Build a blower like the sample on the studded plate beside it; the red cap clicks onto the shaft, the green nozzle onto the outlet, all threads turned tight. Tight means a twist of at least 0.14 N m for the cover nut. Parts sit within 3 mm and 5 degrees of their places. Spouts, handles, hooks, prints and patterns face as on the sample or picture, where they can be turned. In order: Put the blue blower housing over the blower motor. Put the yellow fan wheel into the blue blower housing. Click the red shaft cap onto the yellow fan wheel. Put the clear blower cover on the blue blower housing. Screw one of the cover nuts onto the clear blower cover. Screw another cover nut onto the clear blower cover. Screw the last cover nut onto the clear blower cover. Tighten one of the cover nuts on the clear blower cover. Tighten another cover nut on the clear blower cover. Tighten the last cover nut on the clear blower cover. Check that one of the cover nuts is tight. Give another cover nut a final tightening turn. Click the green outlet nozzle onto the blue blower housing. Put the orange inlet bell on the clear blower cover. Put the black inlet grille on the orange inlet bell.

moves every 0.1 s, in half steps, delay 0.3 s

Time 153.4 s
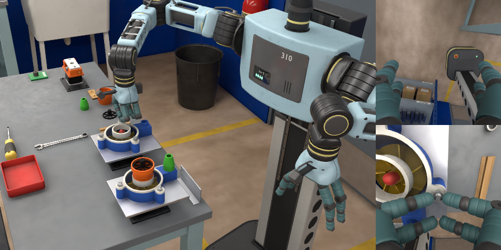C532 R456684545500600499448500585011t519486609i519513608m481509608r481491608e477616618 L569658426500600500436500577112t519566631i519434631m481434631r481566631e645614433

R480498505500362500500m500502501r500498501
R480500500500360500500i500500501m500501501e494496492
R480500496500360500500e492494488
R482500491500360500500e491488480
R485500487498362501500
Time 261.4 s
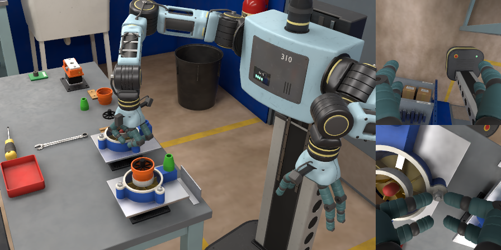C532 R463684512500600500579500439012t519486609i519514609m481514609r481486609e468613587 L570658426500600500436500577112t519566631i519434631m481434631r481566631e645615433

R475482560500536500500e508492554
R469490572499564498500e510496559
R468494577499590498500
R467496575500608500500
R469498574502614499500
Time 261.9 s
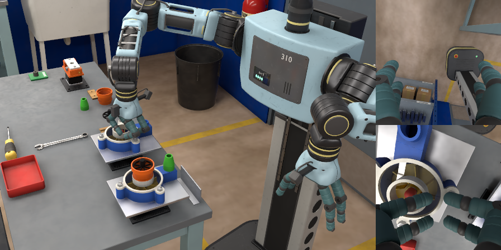C532 R460680519499600500571500430012t519486609i519514609m481514609r481485609e469612593 L570658426500600500436500577112t519566631i519434631m481434631r481566631e645615433

R469498572502618499500
R469498572502614499500
R469498570501604502500e520504548
R472504562501586502500
R481514544500560500500
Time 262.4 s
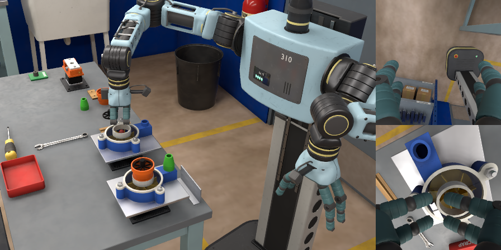C532 R453680534500600500500500400012t519486609i519514609m481514609r481485609e472614607 L570658426500600500436500577112t519566631i519434631m481434631r481566631e645615433

R490524527502538499500
R497524512
R500518504
hold
hold
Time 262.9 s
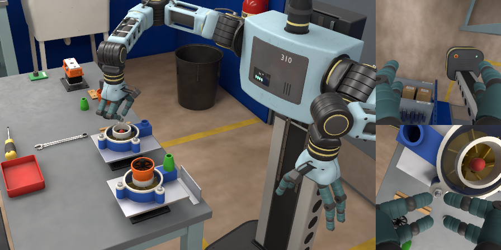C532 R448682545500600500451500413012t519486609i519514609m481514609r481485609e476615615 L570658426500600500436500577112t519566631i519434631m481434631r481566631e645615433

hold
R500500500498480501500
R498500496498462501500
R499498494498448501500
R498498492500446500500
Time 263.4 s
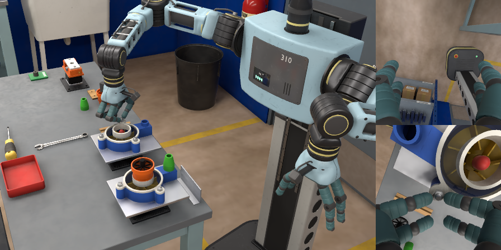C532 R448684545500600501450500413012t519486609i519514609m481514609r481485609e476616615 L570658426500600500436500577112t519566631i519434631m481434631r481566631e645615433

R500498496500460500500
R501500497500478500500
hold
hold
hold
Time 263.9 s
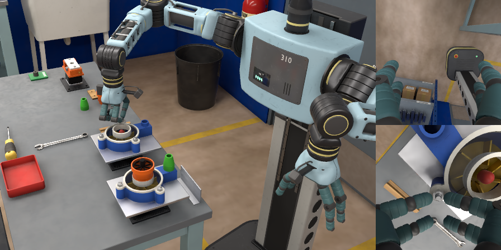C532 R448684543500600500480500402012t519486609i519514609m481514609r481485609e475616614 L569658426500600500436500577112t519566631i519434631m481434631r481566631e645615433

Rt500505500i500495500m500496501r500505500
hold
Rt500505500i500495500m500495500r500505500
R501500502500502500500t500499500i500501500m500495500r500505500
Rt500499500m500495500r500505500
Rm500495500r500505500
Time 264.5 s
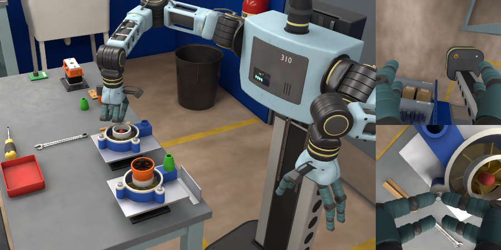C532 R448684543500600500482500402006t519489609i519511609m481511609r481489609e475616614 L570658426500600500436500577112t519566631i519434631m481434631r481566631e645615433

Rt500504498i500495497m500497497r500503497
hold
hold
R501500502i500495498m500497498r500502498
R501500502500502500500m500497498r500503498
Rt500503498i500494497m500496497
